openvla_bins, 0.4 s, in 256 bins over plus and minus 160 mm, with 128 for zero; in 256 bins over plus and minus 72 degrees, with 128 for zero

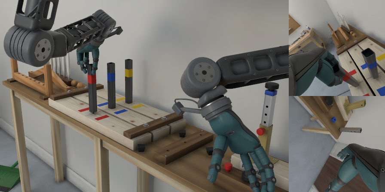R 179 169 643, -11 85 -52, 88 33 35, 96, tips 15 -12 123, 21 106 124, 4 106 125, -13 107 122. L -215 -102 1323, 0 95 33, 74 22 -64, 23, tips 15 -28 124, 24 -66 126, 6 -66 125, -10 -40 66. Base. Camera 565, 1 -94 -33

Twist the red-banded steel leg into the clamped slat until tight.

128 128 128 128 128 128 255 128 128 128 128 128 128 128 128 128 128 128 128 128 128 127 128 125 127 0 133 95 108 125 143 120 127 142 119 128 128 126 128 128 128
